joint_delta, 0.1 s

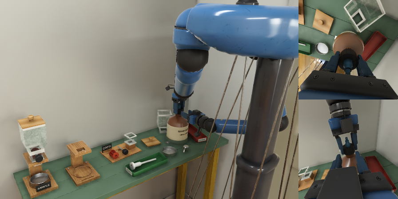R joints -26 -28 108 -97 -37 102, 449 -181 222, 98 -17 -8, -17 -98 0, 44. L joints -42 48 45 0 -93 -130, 532 -196 209, -1 0 -100, 13 -99 0, 52. Torso joints 808. Base. Camera -544 894 841, 74 -58 -35, -61 -79 3

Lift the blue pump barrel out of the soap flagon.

R498500500500498500500 L501500504499496774486 B500500500
